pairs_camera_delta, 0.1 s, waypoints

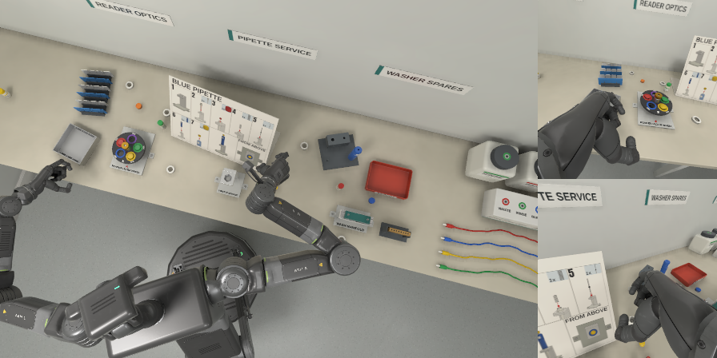R 3 -66 1170, -27 -31 91, 86 -51 9, 25, tips 17 19 106, 17 74 108, 6 44 74, -10 41 66, -22 39 59. L -723 -7 1234, 66 5 75, 13 97 -18, 28, tips 16 -17 106, 16 -77 108, 6 -44 74, -10 -40 66, -21 -40 59. Base. Camera 1357, 0 -18 -98

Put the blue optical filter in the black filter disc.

R: position x=+59 y=+17 z=-3 rotation rx=-2.5 ry=+1.8 rz=+3.0 grip=+1 thumb thumb_x=+0 thumb_y=+0 thumb_z=+0 index index_x=+0 index_y=+1 index_z=+0 middle middle_x=+0 middle_y=+0 middle_z=+0 ring ring_x=+0 ring_y=+0 ring_z=-1 little little_x=+1 little_y=+0 little_z=-1 | L: position x=+0 y=+0 z=+0 rotation rx=+0.0 ry=-0.1 rz=+0.0 grip=+1 thumb thumb_x=+0 thumb_y=+0 thumb_z=+0 index index_x=+0 index_y=+1 index_z=+0 middle middle_x=+0 middle_y=+0 middle_z=+0 ring ring_x=+0 ring_y=+0 ring_z=-1 little little_x=+0 little_y=+0 little_z=+0 | base forward=+0 left=+0 turn_left=+0.0
